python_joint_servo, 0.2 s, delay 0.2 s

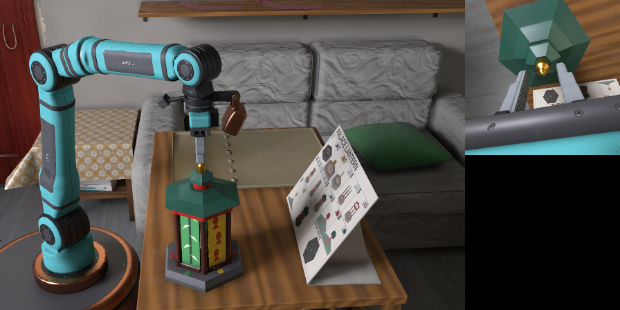R joints 25 4 79 0 97 -42, 633 -266 336, 0 0 -100, -29 96 0, 41. Base. Camera 944 -1379 931, -18 87 -46, 98 21 0
arm.servo_j([0.436, 0.075, 1.371, -0.001, 1.694, -0.732])
arm.gripper.move(0.041)
base.move(0.000, 0.000, 0.000)

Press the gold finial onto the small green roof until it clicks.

arm.servo_j([0.436, 0.035, 1.296, -0.001, 1.811, -0.732])
